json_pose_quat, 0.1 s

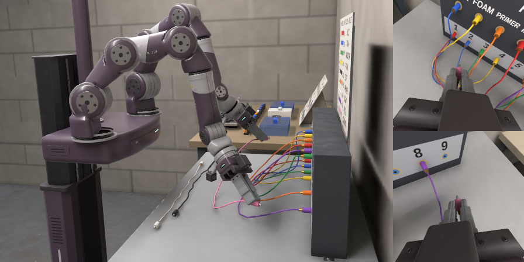R 517 -191 89, 57 -45 -69, -37 -89 27, 13. L 497 180 175, 64 30 -71, 42 -91 0, 12. Base. Camera 667 -1245 510, -27 94 -21, 96 26 -3
{"right": {"position": [0.517, -0.191, 0.089], "rotation": [0.196, 0.910, -0.128, 0.342], "gripper": 0.013}, "left": {"position": [0.497, 0.180, 0.175], "rotation": [0.083, -0.903, -0.200, -0.371], "gripper": 0.012}, "base": [0.000, 0.000, 0.000]}

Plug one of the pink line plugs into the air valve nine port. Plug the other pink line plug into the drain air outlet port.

{"right": {"position": [0.545, -0.210, 0.093], "rotation": [0.185, 0.915, -0.050, 0.355], "gripper": 0.000}, "left": {"position": [0.526, 0.133, 0.193], "rotation": [0.051, -0.917, -0.120, -0.376], "gripper": 0.000}}
